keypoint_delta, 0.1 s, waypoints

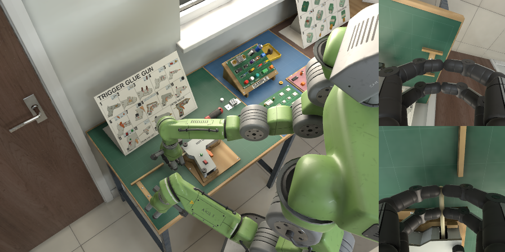R -78 1234 698, 0 100 1, -60 0 80, 1, tips 18 -9 130, 18 8 130, -18 9 131, -18 -9 131. L -115 1129 470, -27 94 21, -61 0 -79, 0, tips 19 9 129, 18 -6 129, -18 -8 129, -18 6 129. Base. Camera 2009, 0 81 58, 100 0 0

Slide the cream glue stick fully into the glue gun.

R505501504497499504503499497t500505497i500488492m500488493r500512493 L500500500500500499500500499t500488492i500517488m500517488r500484488 B499500500
